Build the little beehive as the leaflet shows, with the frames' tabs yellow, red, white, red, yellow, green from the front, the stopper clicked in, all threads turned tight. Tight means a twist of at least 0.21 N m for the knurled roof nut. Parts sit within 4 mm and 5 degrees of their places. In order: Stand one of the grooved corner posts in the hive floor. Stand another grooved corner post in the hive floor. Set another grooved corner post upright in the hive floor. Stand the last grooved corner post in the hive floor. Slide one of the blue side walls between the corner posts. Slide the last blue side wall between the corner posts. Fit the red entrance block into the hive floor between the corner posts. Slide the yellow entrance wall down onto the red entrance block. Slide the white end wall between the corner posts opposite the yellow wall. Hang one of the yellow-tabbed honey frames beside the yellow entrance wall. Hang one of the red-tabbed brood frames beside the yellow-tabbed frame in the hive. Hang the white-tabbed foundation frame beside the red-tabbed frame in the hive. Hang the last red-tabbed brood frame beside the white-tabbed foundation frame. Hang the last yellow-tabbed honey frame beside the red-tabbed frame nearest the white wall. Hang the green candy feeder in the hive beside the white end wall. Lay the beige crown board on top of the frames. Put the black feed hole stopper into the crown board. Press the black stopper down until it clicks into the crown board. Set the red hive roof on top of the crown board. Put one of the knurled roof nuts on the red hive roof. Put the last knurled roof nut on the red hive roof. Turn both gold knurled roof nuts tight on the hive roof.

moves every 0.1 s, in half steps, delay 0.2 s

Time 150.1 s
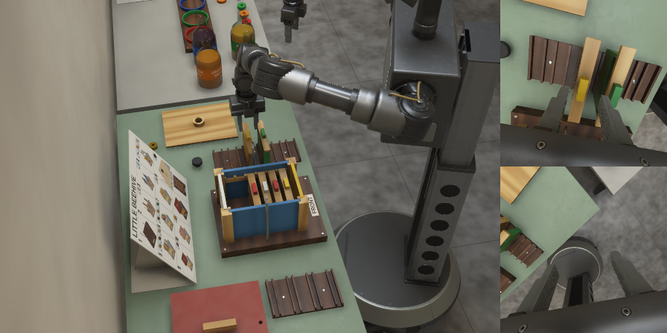C548 R523831702500600500534500594070e564744745 L484874633500600500599500517040e503778581

L498540496e498524505
L498540496e499524507
L500530500e499516503
L500518500
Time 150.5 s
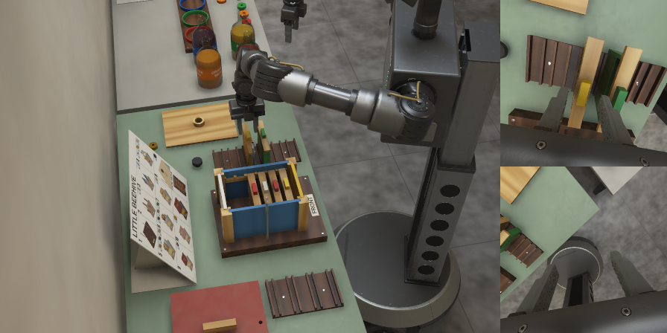C548 R523831702500600500534500594070e564744745 L483879632500600500599500517040e503782581

hold
L500500500
L501500497500500500460
hold
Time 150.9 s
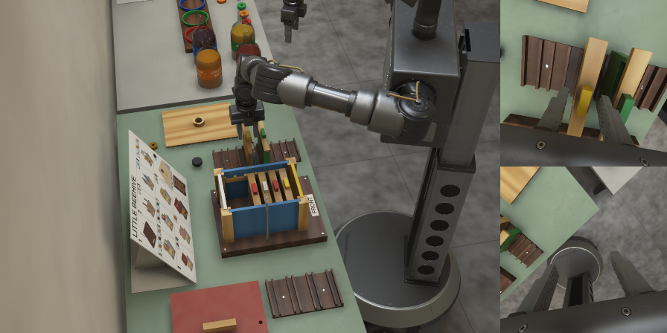C548 R523831702500600500534500594070e564744745 L483883632500600500599500517040e503784582

L500500500
hold
hold
hold
